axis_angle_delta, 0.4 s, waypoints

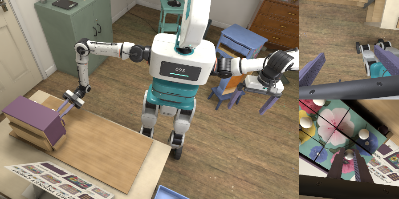R 344 -647 126, 97 -26 -1, 22 85 -47, 23. L 340 299 467, 0 0 -100, 0 -100 0, 128. Base. Camera 944 -82 1106, -65 -4 -75, -16 98 8

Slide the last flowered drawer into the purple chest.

right position: 1.4 -0.3 0.0; rotation: -0.59 -0.54 0.60 0.1; gripper: 0.0
left position: 0.0 0.0 0.0
base: 0.0 0.0 0.0
